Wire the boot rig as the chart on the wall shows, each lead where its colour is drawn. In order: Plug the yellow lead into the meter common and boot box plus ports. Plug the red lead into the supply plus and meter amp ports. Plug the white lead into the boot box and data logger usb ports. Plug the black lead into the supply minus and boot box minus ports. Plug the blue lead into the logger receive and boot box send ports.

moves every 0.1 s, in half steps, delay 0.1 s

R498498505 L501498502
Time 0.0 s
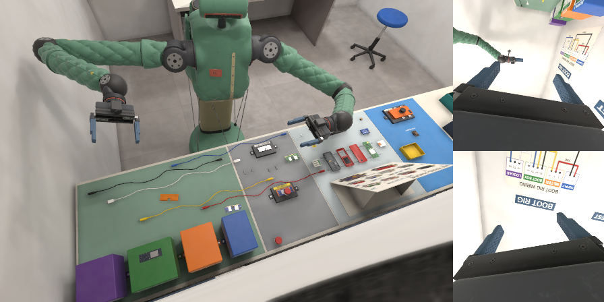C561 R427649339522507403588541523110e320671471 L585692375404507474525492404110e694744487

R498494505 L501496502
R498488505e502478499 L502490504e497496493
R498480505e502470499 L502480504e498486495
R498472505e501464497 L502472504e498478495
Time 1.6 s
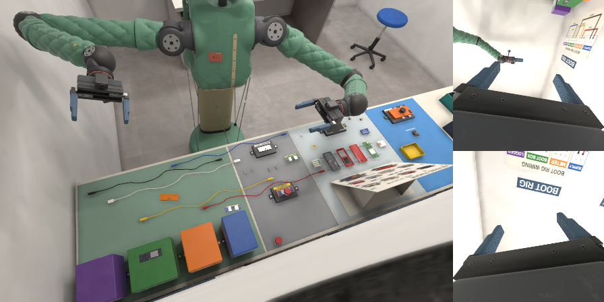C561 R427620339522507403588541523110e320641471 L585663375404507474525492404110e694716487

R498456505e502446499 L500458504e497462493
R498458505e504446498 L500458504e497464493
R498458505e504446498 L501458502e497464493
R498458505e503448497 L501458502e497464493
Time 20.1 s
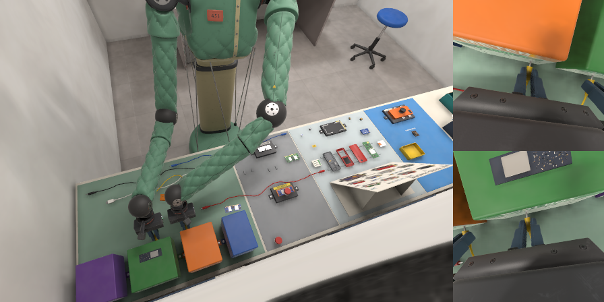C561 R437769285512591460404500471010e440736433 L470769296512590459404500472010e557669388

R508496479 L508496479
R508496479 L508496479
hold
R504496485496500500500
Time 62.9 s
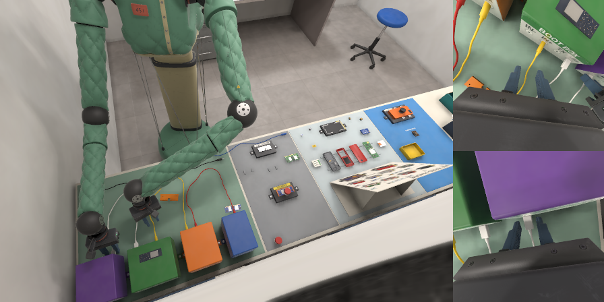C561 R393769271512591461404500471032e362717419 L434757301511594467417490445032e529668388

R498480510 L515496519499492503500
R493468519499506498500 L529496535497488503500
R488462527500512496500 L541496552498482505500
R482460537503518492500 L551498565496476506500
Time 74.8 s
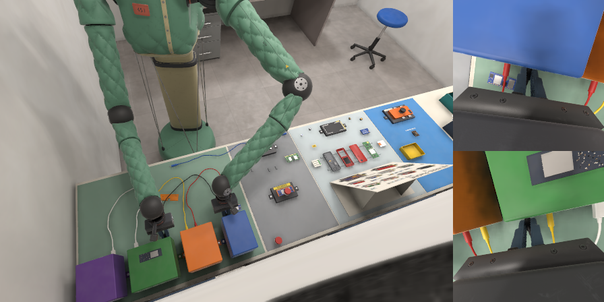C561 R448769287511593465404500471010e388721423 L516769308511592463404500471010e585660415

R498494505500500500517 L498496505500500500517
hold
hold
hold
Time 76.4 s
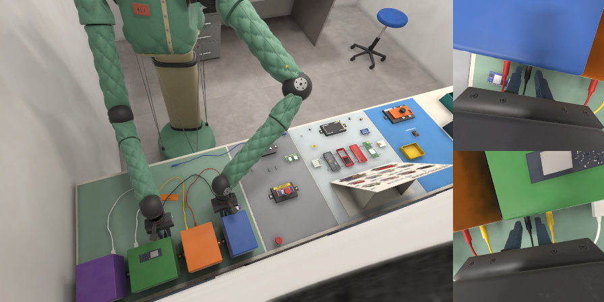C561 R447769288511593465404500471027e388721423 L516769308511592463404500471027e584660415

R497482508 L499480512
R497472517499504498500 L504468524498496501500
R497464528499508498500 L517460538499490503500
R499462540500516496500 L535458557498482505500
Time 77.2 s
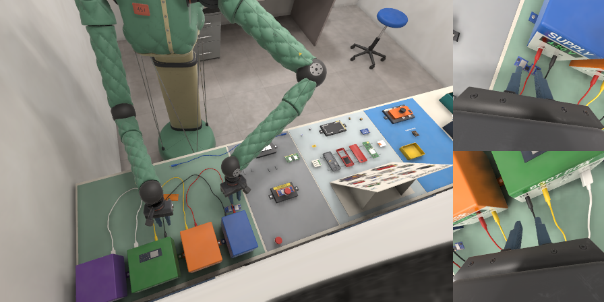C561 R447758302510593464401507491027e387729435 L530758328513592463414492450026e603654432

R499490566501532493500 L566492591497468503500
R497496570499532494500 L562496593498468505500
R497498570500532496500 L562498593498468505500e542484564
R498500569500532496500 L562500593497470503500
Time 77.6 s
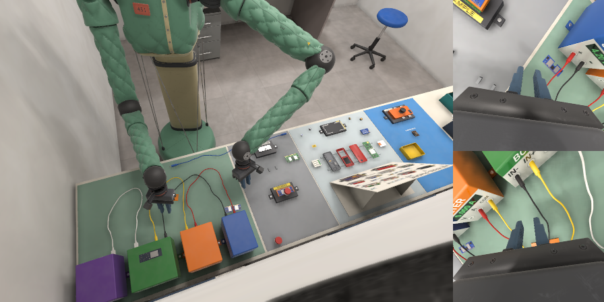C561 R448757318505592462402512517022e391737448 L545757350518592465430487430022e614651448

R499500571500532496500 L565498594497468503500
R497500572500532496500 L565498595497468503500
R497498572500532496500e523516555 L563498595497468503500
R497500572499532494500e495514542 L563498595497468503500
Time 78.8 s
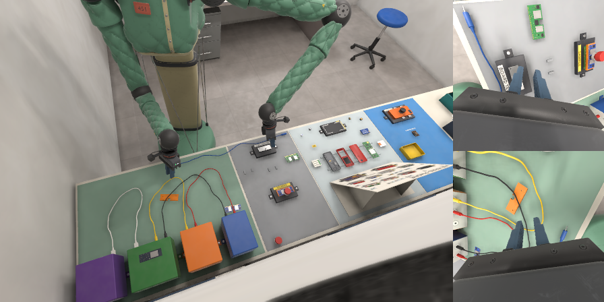C561 R448758361489592463436522574022e396748486 L586758407531592476491478403022e632629496

R497508570500532496500e507504545 L558506588499470503500
R497514570499532498500e503504545 L558514588501470502500
R498520569500532500500e513502547 L554518585500472500500
R498522563500528500500e517502547 L550520576500474500500
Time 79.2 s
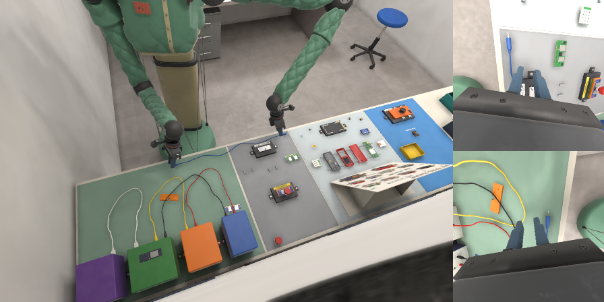C561 R447761375482592466456523587022e396749497 L598761425534592482512477403022e634622506

R499520555500524500500e507502534 L542518564502478499500
R497516541501518502500e499500518 L530512546502484499500
R496510524501512502500e506498508 L515504528500490500500
R497504512e510498502 L504500514
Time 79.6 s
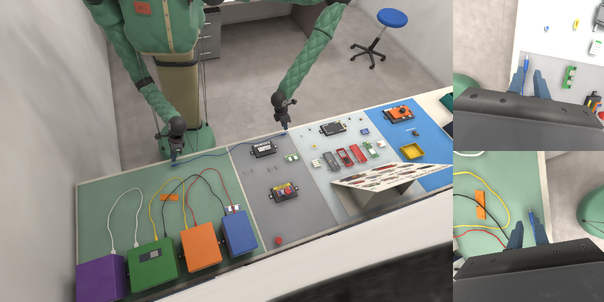C561 R447765384477592469468523592022e396749504 L605764435536592487524477406022e634619510

hold
L499498503
hold
hold
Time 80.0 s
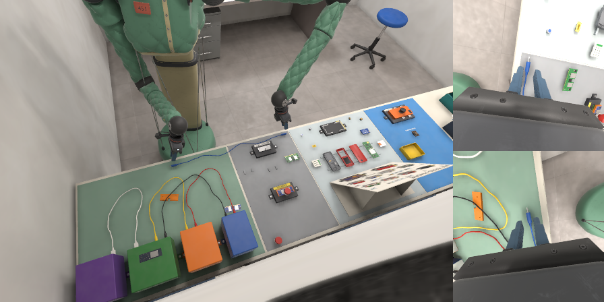C561 R447765384477592469468523592022e396749504 L605765435536593487525477406022e634619510

hold
R497504499503500501500 L498502501504498500500
R498512496508502503500 L499510498511496500500
R499524492515502509500e506498451 L503524492517494499500
R499532487522502514500e503496435 L505534487524494500500
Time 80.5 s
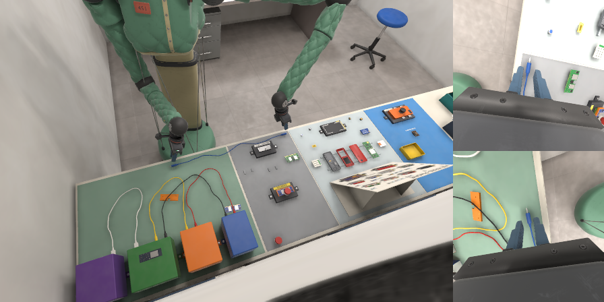C561 R447767384475593473469519593022e397749501 L606766435536593493526482405022e634622506

R497536484522502514500e499494430 L503538488526494499500
R500534489518502511500e506492445 L502536490522494499500
R497532497512502508500e507494466 L500532496515496500500
R498524501 L500524500
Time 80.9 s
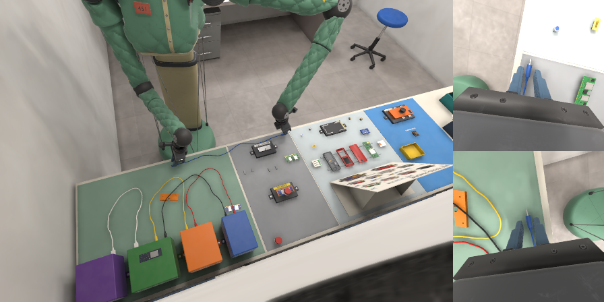C561 R447775380465593487469502595022e397748490 L607775432536593510530498405022e632631497

R497516503 L498516505
R497508503500500500500 L498508505500500500500
R499504503
hold
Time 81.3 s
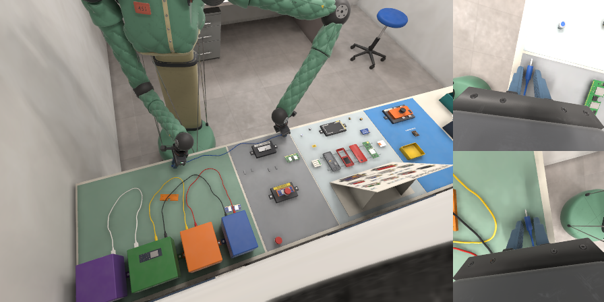C561 R447779381464593488469500595022e397748491 L607779433536593512531500405022e632633496

hold
hold
R498496501500500500478 L498496501500500500478
hold
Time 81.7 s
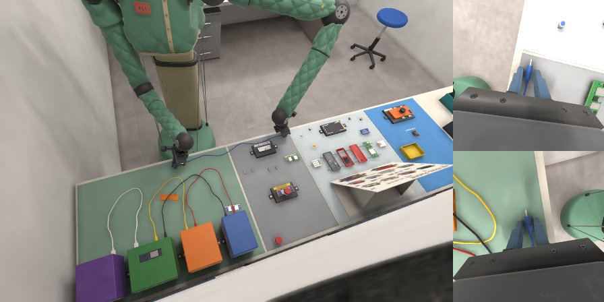C561 R447779380464593488469500595022e397748490 L607779432536593512531500405022e632633496

hold
hold
hold
hold
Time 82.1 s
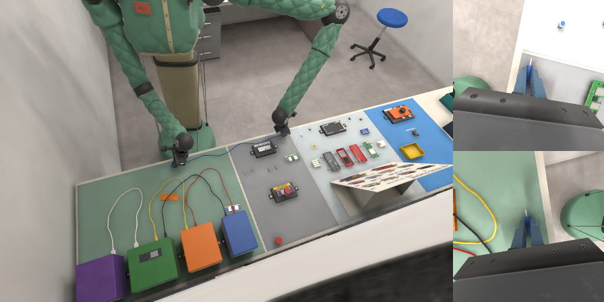C561 R447779380464593489469500595010e397748490 L607779432536593512531500405010e632633496

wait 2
R498492501497498499500 L498490501497502499500
R498486501 L496478500495504498500
R496472500494494496500 L486460493490510498500
R493458494491490495500 L476442485488516497500
R487444491490486493500 L461426476486524498500
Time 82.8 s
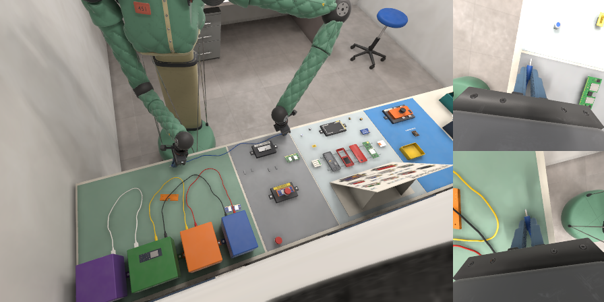C561 R447775380466593484466504594010e395749491 L605773431537593505525495403010e633628500

R484434485490484492500e473502484 L449416470484528499500
R480428480487482491500e467502480 L439414462482530499500
R477426479487482491500e469500479 L431420459484530499500
R474430477489482490500e470500476 L422434454488526499500
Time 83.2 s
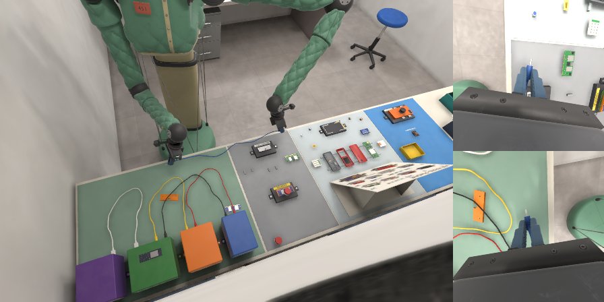C561 R444761376474593473456514589010e387749489 L594757424538592487506484402010e634623504

R470434472491480491500 L414446451491522500500
R461442467495482494500 L406456448493520499500
R455450463496484495500 L407462450495518498500
R450456463496484495500 L404466449497518499500
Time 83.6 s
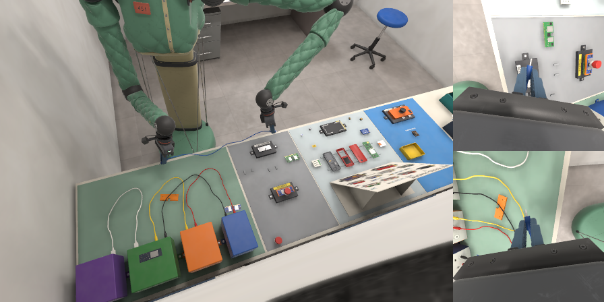C561 R437749370484592465445521581010e380749484 L576746413535590475490478403010e633628497

R447456460496484495500 L402466448497518499500e490540434
R447458460498484496500 L403464450496518500500e484540430
R447460460498484496500 L403464450496518500500e479540426
R447458460498484495500 L403464450497518499500
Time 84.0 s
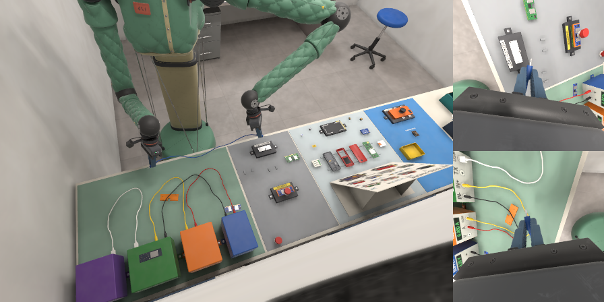C561 R425739360492592461436525572010e371747477 L554738400531589468475475406010e630636483

R447460460498484495500e460486456 L402464448497518499500
R447458460498484496500 L403466450496518500500
R445458461498484496500 L402466448496518500500
R445458461498484496500 L402464448496518500500
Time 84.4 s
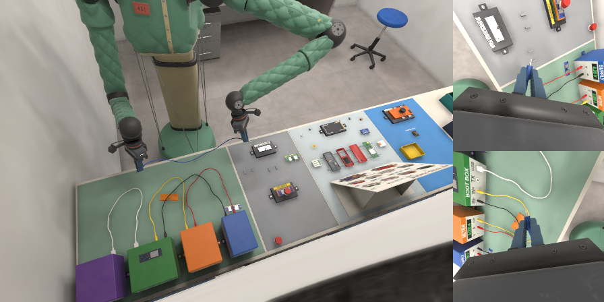C561 R415732352499592460429527565010e362744469 L536732390528589463464474410010e623645466

R445460461497486497500 L403466452496518500500
R444464459497486499500 L401466451496516500500e452530410
R444470459497486499500 L402468448497516497500e445526404
R441478457498486501500 L402474448498516496500e439528405
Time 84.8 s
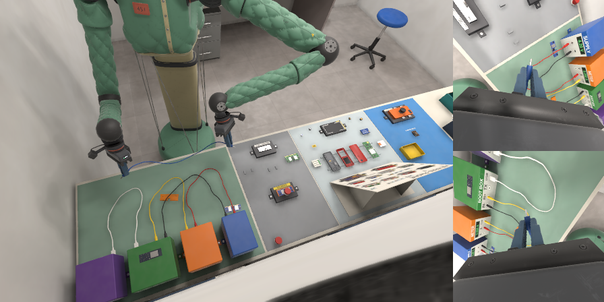C561 R404724343505591459423529556010e354741462 L515726379523587457453472416010e614652448

R438482456498486501500 L401482451499514498500e434528407
R435486455499486503500 L398484450499514498500
R436486456499486503500 L399486447500514496500
R439486457499488503500 L403488450500514496500
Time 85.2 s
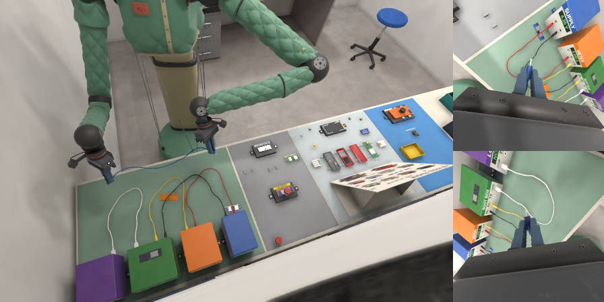C561 R391722333508591459417529548010e345736455 L494722368521587455444473422010e599657429

R436484456499488503500 L398488450500512496500
R435484455499488503500 L400490449500512496500
R436486456499486503500 L397490448500514496500
R439486457497488503500 L403488450500514496500
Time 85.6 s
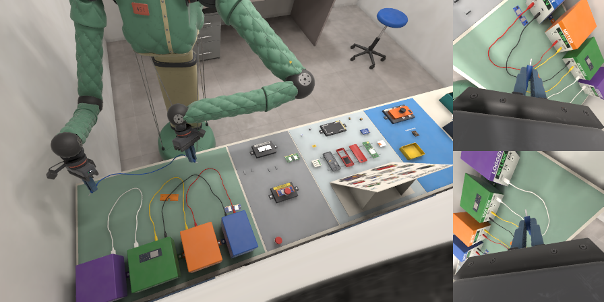C561 R378719323510591460413527540010e337731449 L474721356520586454436475427010e582661412

R438486456497488503500 L398488450500514496500
R445494457499486503500 L401488451500512496500
R457504458499484503500 L401488451500512496500
R472520458498482505500 L403488450501512497500
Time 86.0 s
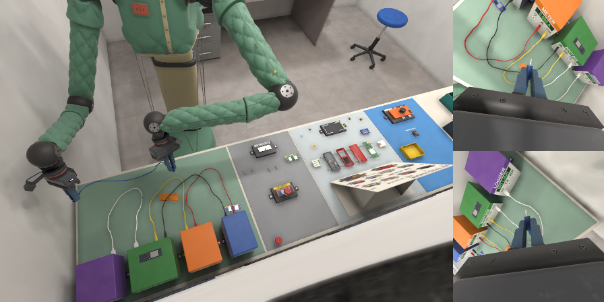C561 R366718313512591460408525531010e330725444 L452719345518586453429478433010e562661399

R485536458498480510500 L402488448501514497500
R499550459498478510500 L404488449500514496500
R507556462498476510500 L410494451500514496500
R511562462499474512500 L421508448503514497500
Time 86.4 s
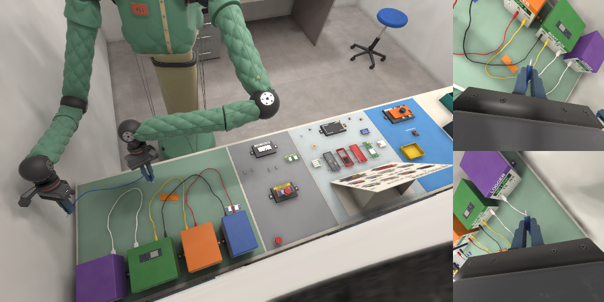C561 R363727304513591461403520516010e328722440 L431718334517586452422482440010e542659388

R510560460497476512500 L442526445505516496500
R512558459496476511500 L469550446506516495500
R513560461498476510500 L490570443507518497500
R510560460499476512500 L503584444509518496500
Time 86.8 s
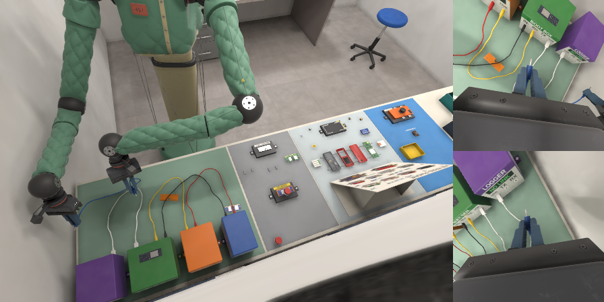C561 R365741295512592462401512498010e329719435 L420725321515587454415487449010e531660385

R510560460499476512500 L509590443511518495500
R509560463498476510500 L509590443511518495500e455536503
R510558460498478510500 L510592440511520495500
R511556462498482510500 L511592442509518496500
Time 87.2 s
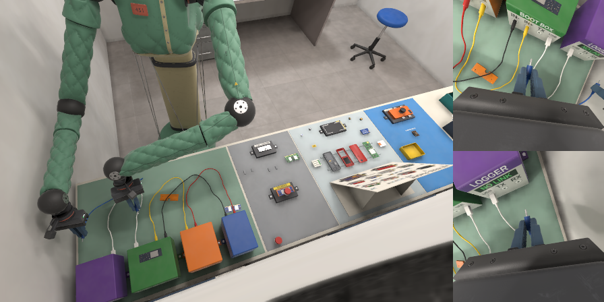C561 R366755286512592464402505480010e332716429 L420745308513590459409495460010e523665386

R511550462499486507500 L512586444506516495500
R512544464 L515580445506512495500
R513530466498496501500 L516566449505508498500
R514520472498498501500 L517550455
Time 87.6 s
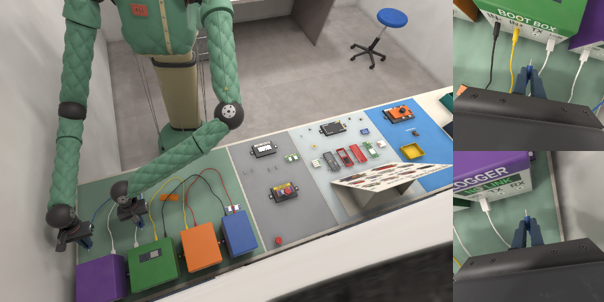C561 R368766277511593464404501472010e338713422 L422763296512592464405500469010e513670386

R509510476 L518532463500502500500
R507502486 L513512476
R506498493 L508502488
R504494498 L503498497
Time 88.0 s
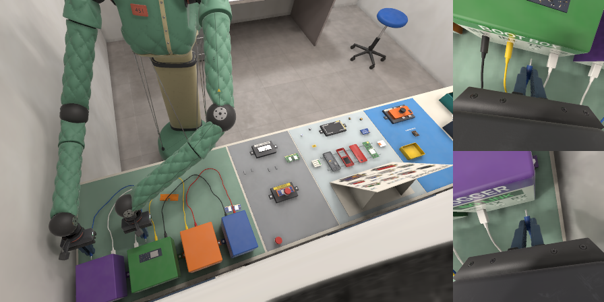C561 R370769272511593464404500471010e341711418 L425769288511593464404500471010e509672386

hold
hold
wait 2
R503496501 L503496503
L506496504
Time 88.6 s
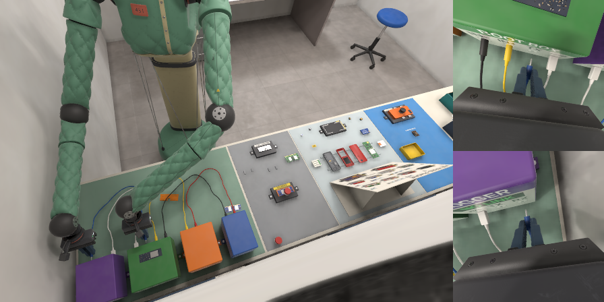C561 R370769272511593464404500471010e342711418 L425770288511593464404500471010e508672386

R503494503
R503494503
hold
hold
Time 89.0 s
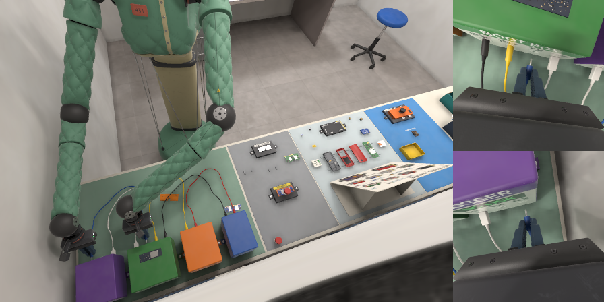C561 R371769272511592464404500471010e342711418 L425770288511593464404500471010e509672386

R504496498 L504494498
R506496493501500502500 L504492494
R508496488 L506492489
R509496485503500501500 L507494486501502502500
R508494483 L508494483
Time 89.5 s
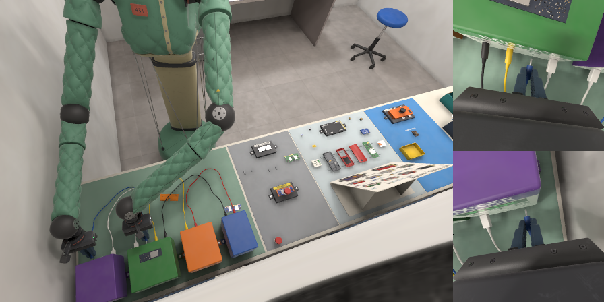C561 R372769269510593464404500471010e344709414 L426769286511593464404500471010e508671386

R507494481 L508494483
R508496483 L507494481
R508496479 L509494476
R508496479 L509496476497500499500
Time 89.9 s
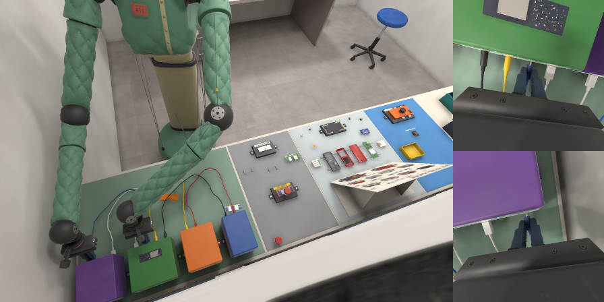C561 R373769266510594466404500471010e347705410 L427769282511593466404500471010e505671386

R509496476 L509496476
hold
hold
hold
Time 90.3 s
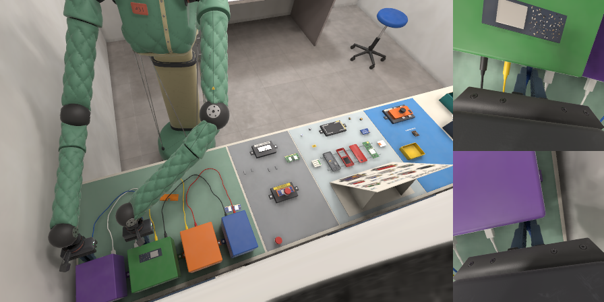C561 R373769265510594467404500471010e350703408 L427769281511593466404501471010e503671386

R503496497 L503496497
R500496504 L501496506
R499496507 L500496509
R501496506
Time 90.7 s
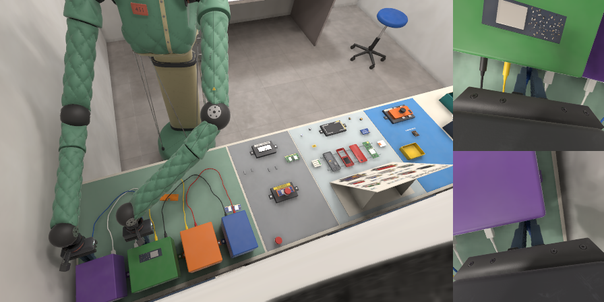C561 R373769265511593466404500471010e348705410 L427769281511593464404500471010e505671385

hold
hold
R502496505498500501517 L502494505500500500517
hold
